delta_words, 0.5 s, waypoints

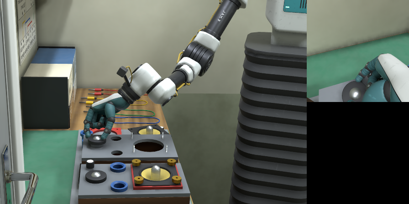R -147 559 1267, -20 78 -59, -89 11 45, 24, tips 14 19 125, 15 72 126, 7 44 67, -10 42 60, -21 40 54. Base. Camera 697, 1 34 94, 100 -4 0

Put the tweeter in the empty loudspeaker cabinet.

R right 1 down 10 close 3t501503500i500500499m500500507r500499506l501499505 B500500500
